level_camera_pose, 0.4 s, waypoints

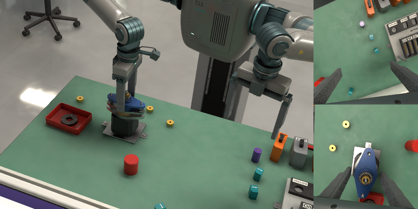R -30 921 1184, 0 100 0, -35 0 -94, 76. L 319 786 945, 0 100 0, 83 0 -56, 128. Camera 1051, 5 62 79, 100 -8 0
R493730546500600500465500406076 L580697486500600500583500444128

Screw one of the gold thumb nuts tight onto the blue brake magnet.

R487709551499600500474500403076
